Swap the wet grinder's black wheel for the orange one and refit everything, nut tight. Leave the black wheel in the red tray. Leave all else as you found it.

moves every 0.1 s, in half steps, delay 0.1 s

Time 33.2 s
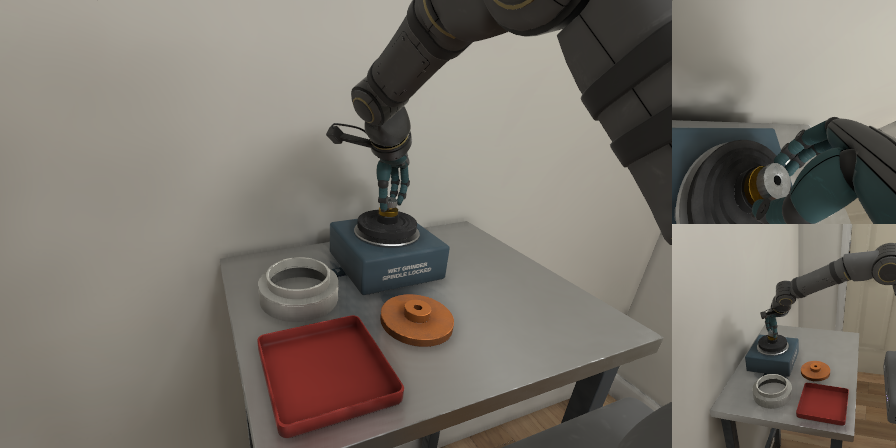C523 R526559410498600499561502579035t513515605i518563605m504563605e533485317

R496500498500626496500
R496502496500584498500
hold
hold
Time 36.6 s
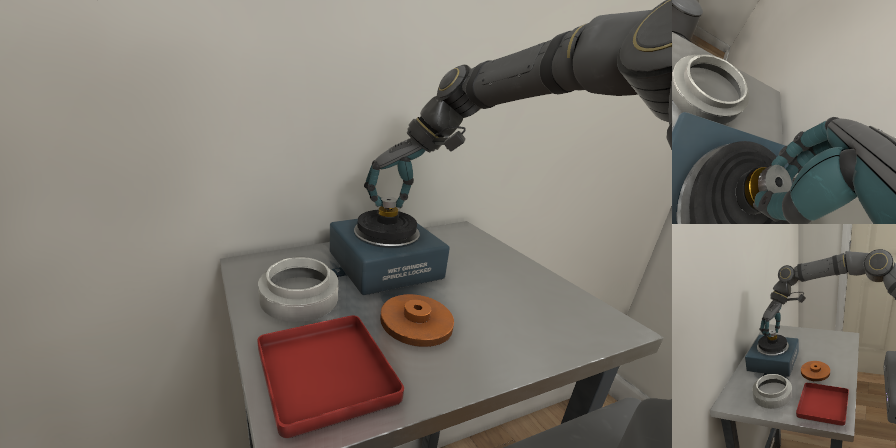C523 R525559410501600499401501512023t515521604i518557604m503556604e574501336

R506500496538394514500
hold
R502498500512472506500
hold
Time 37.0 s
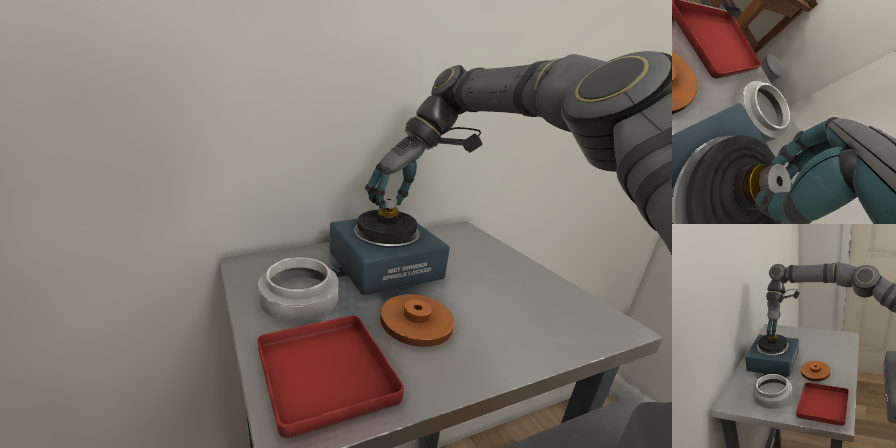C523 R526559410492599515412500452023t514522604i519558605m503557605e569511342

hold
hold
R498498504498506498500t499509498i499495499m501497499
R498498504492520496500t500501500i500499500m500499500
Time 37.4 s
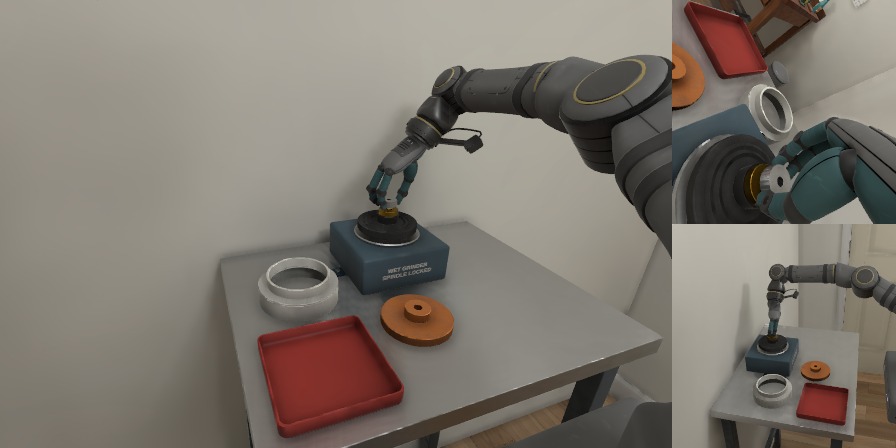C523 R526559410490598516414500449023t514522604i519558605m503558605e569511342

R496498506478556492500t500499500i500501500m500501500
R496498508464596490500t500499500i500502500m499502500
R498498506468626494500t500499500i500502500m500503500e548426456
R500498502480642498500t500498500i500502500m500503500
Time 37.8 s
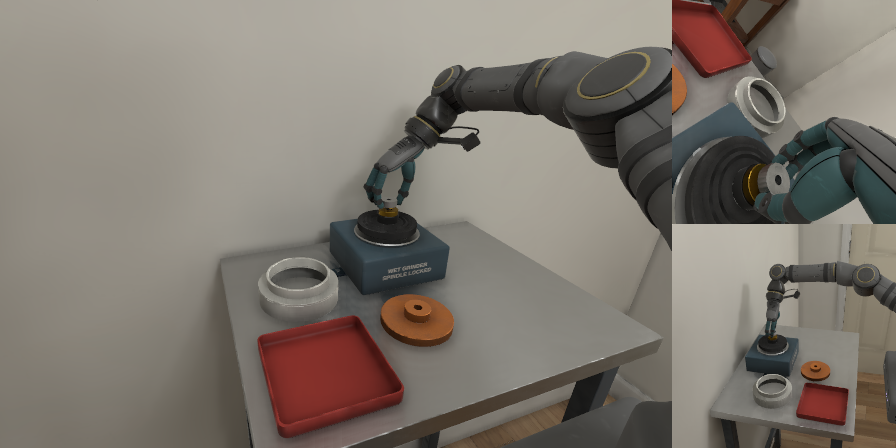C523 R525559410497600508404500471027t514520604i519560605m503559605e570509341

R502498498492650502500t500497500i500502500m500503500
R502500496498654502500i500501500
R504502496500650502500t500499499
R504502498502644502500i500499500
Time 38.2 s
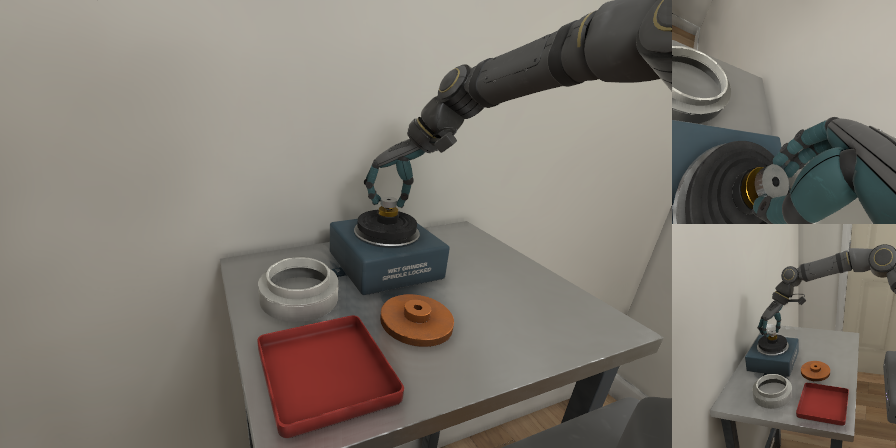C523 R525559410501600499413502549033t513517604i519562605m503562605e575491330

R504498500502636502500t500499500i499500500
R502494502504630502500i499501500
R500490504504626500500
R500488504504632500500
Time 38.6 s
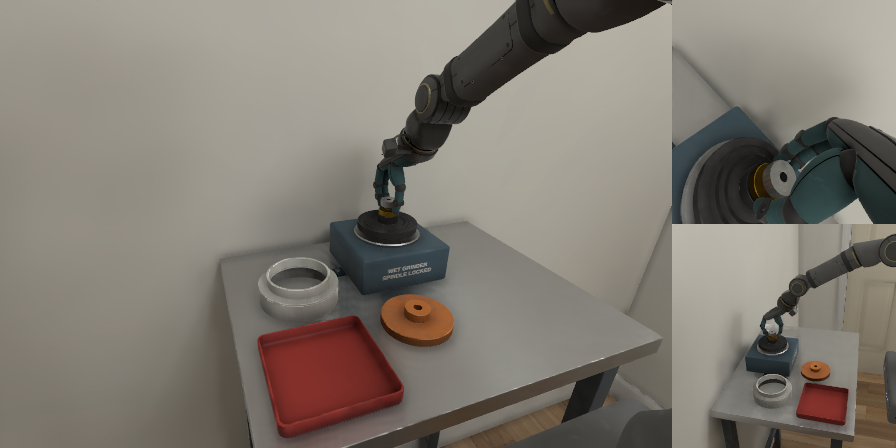C523 R526560410500600497472503596034t513516604i518562605m503563605e557479319

R500488504504644498500
R500488504506654496500t499500500
R498490504504658494500
R496492502504652492500
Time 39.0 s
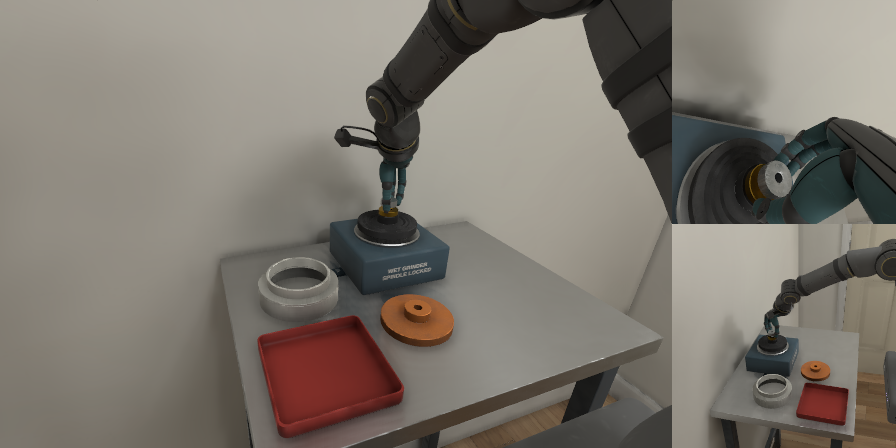C523 R526560410497600497536504593034t513516604i518562605m503563605e536482316

R496496500502646494500
R496500496500614496500
R496504496498570498500
R496504494498532498500
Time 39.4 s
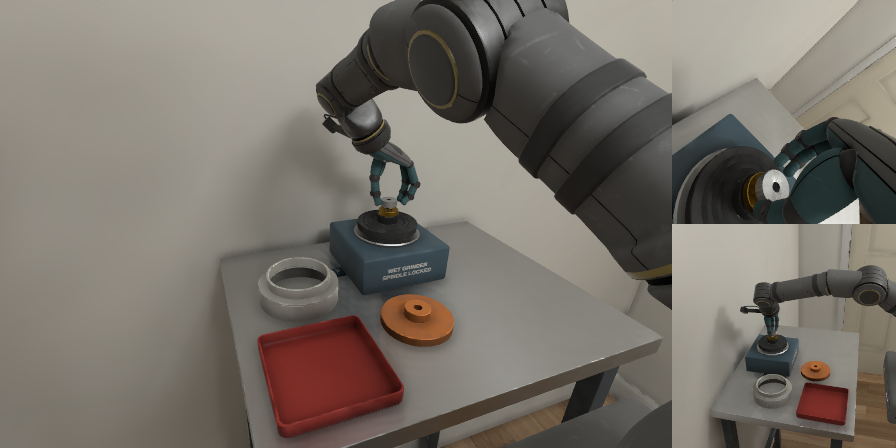C523 R526558411499600501596501528035t512515604i518562605m503563605e526499326

hold
R500500498
hold
hold
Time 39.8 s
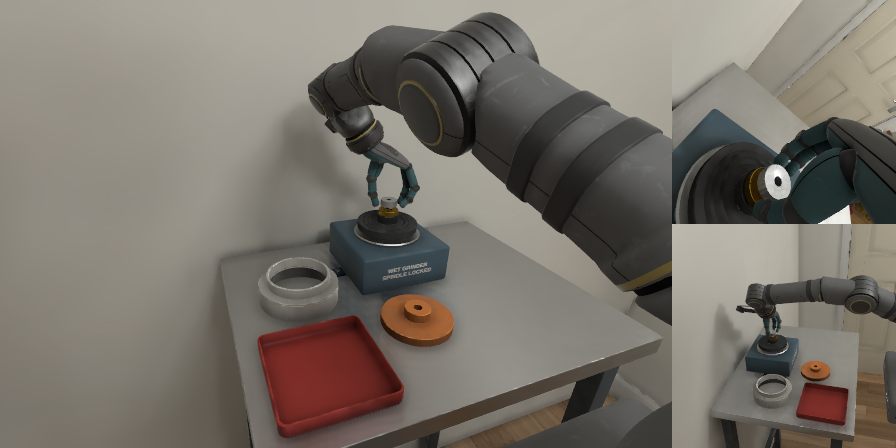C523 R525559410500600500599500514035t512515604i518562605m503563605e526505330

R502500500500498500500t500503500i500498500m501497500
R502500500500496500500t500509500i500492500m501491500
R502498500500490500500t500502500i500498500m500499500
R500498500500478500500t501506499i500497500m500499500
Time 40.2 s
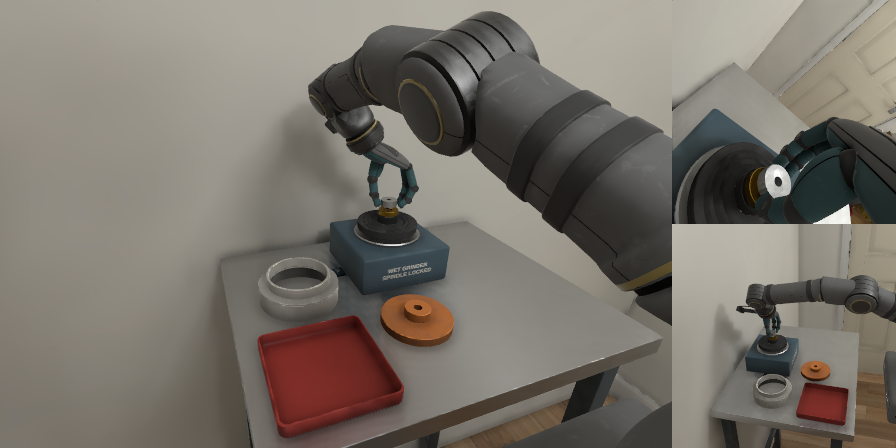C523 R526559410500600500599500515026t512519604i518559605m504558605e526505329

R502498502500440500500t501511498i500495499m500499499
R502498502500398500500t502516496i500491498m500496499
R504498500500366500500t501512497i500493498m500497499
R504498498500350500500t500513496m500497499
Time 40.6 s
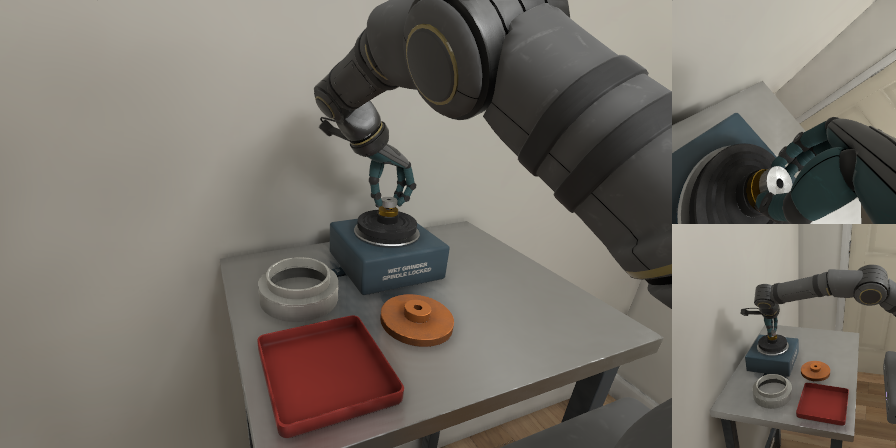C523 R525559411500600500587500549023t514521604i518556605m503557605e526496324

R504500496500344500500t499514496
R504500496500344500500t498514496
R504500498500352500500
R506498500502364500500i499493499
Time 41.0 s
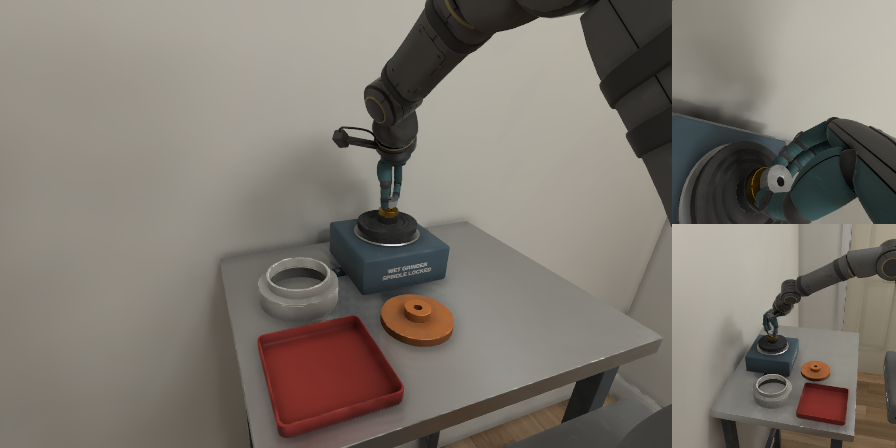C523 R525559410499600498521502598023t515522604i518557605m503558605e538481315

R506498502502370500500t497511497i499492498m500496499
R506498504502368502500e656532555
R504496506502360504500
R506492508502352506500
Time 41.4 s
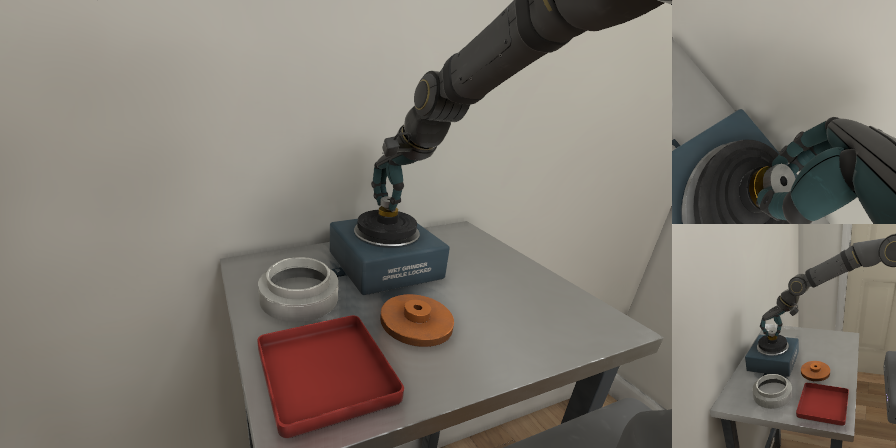C523 R525560409503600498450503587023t514523604i518558605m503559605e559480320

R506488508502348508500
R506490508502352508500
R506492508504356506500
R506496504518358506500t497514496i500495499
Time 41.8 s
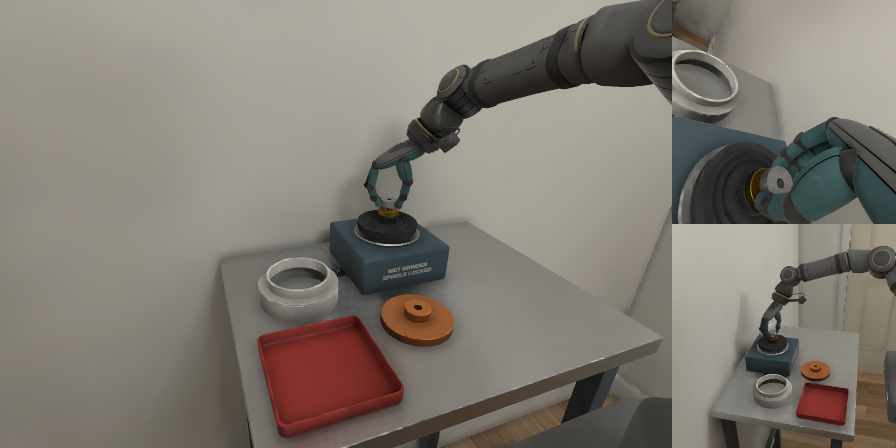C523 R525559410502600499403502522023t515521604i518556604m503557604e575495333

R506498498534364510500t496515496m501499499
R506500498534398512500t495514496
Ri499493498
R502500500510474504500m500496499
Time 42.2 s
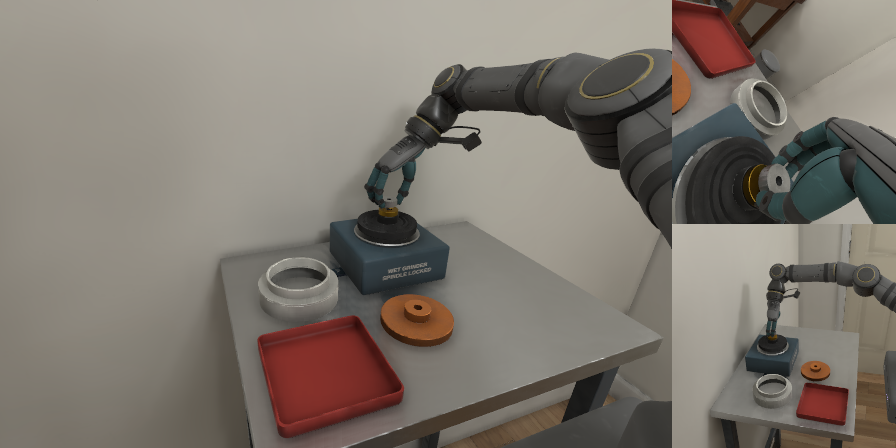C523 R526559410493599514410500456023t514522604i518558605m504558605e570510342

hold
hold
hold
hold
R498498504498508500500t498507498i500496499m500498499
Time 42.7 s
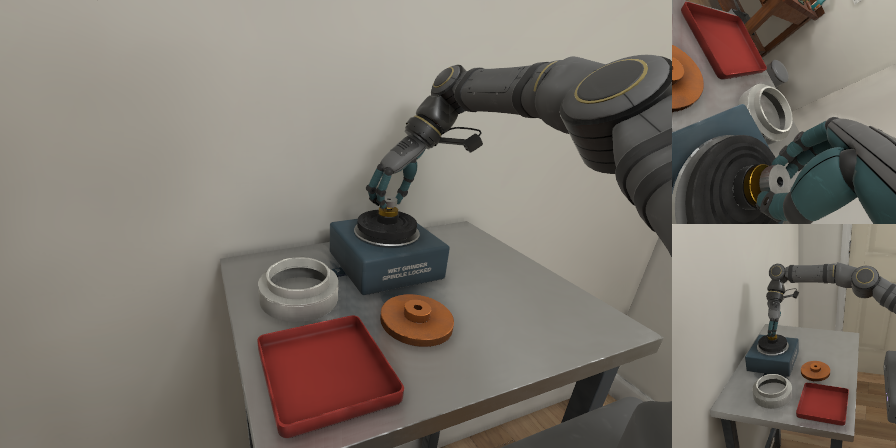C523 R526559410491598516413500450023t513522604i518558605m504558605e569511342

R498498504492520498500t500501500i500499500m500499500
R498498506478558494500t500499500i500501500m500501500
R498498508466596490500t500499500i500502500m500502500
R498498506468626494500t500499500i500502500m500503500
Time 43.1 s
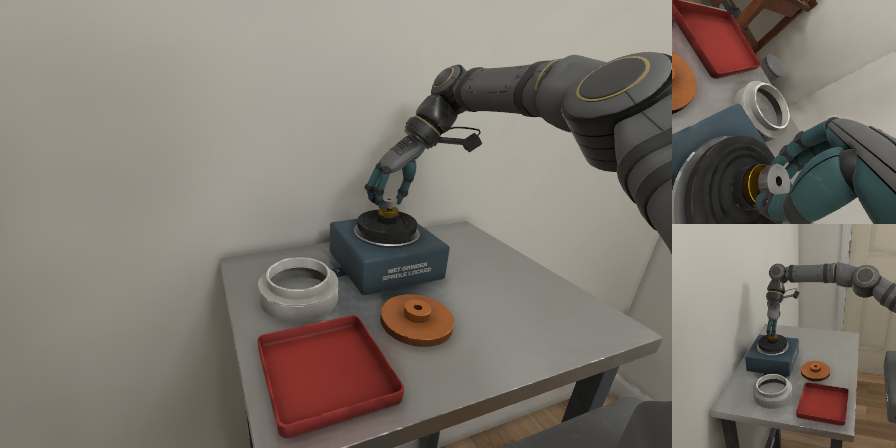C523 R526559410494599512409500459026t514520604i518559605m504558605e570510342

R500498504480642500500t500498500i500502500m500504500
R502500498492650502500t500498500m500502500
R504502496498654502500m500501500
R504502496500650500500
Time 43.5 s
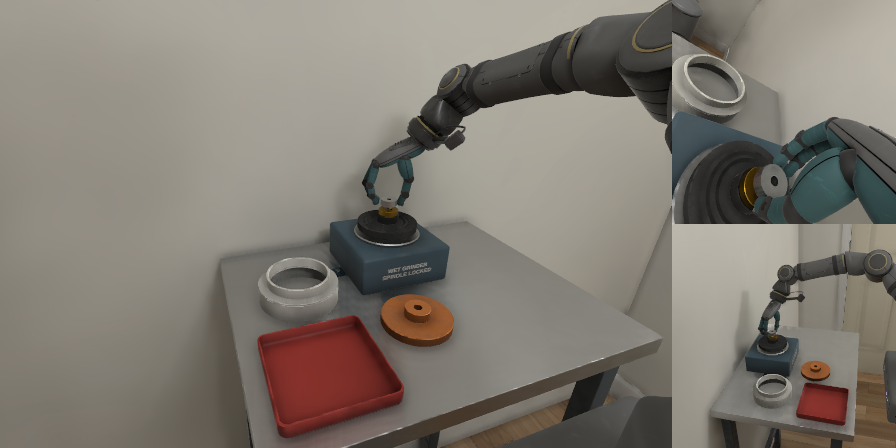C523 R525558411501600500405501531032t513517604i518561605m504562605e575496333

R504502498502642500500
R504496500504634502500t500499500m500501500
R504492502504628502500i500501500
R502488504504626502500
